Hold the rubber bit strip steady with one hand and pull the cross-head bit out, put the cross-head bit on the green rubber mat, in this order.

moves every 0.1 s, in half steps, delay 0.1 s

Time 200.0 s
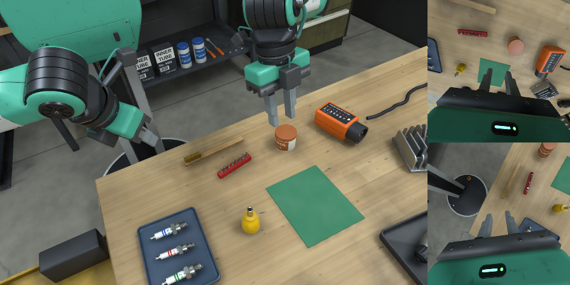C547 R456602352521590539587501451030e353570336 L524605362510598484587500550030e553581452

R548532516520552480500 L436566443488490494500
R541528514515544481500 L450566455491492494500
R532526513511530484500 L467558470
R524528509506516491500 L482548486496498498500
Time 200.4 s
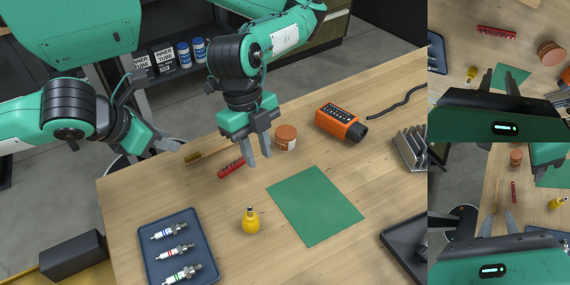C547 R468610355549578538561500421030e349581338 L510621348517596477582499557030e546590440

R515522506 L492530496
R505508504500502500500
R500498503
L498496501
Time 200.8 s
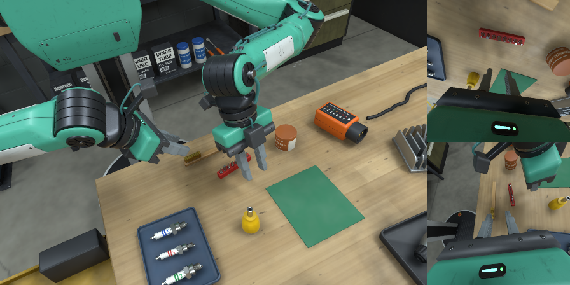C547 R471614356553577537558500418030e350585339 L509627346517595476582500557030e544594439

hold
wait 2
R495496504 L497496502
hold
hold
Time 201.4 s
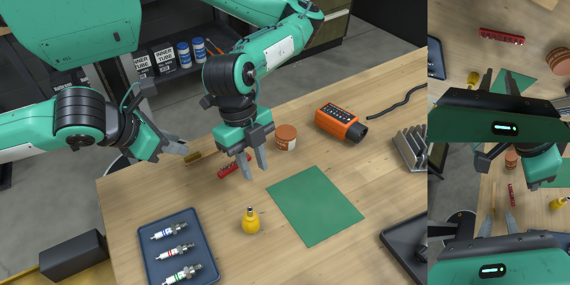C547 R470614357553577537557500418030e350585339 L509627346517595476582500557030e544594439

hold
R497498500 L497490502506486505500
L495486504514472512500
L492482509521460517500e487492467
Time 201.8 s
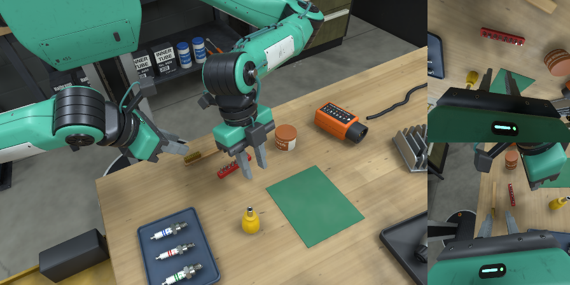C547 R470613356553577537557500418030e349585339 L509625347516597479578500563030e544594438

L491484514523450523500e498470471
L491482517522446526500e508454481
L490484520520446530500e507470492
R504500502 L489486521517446532500e509478506
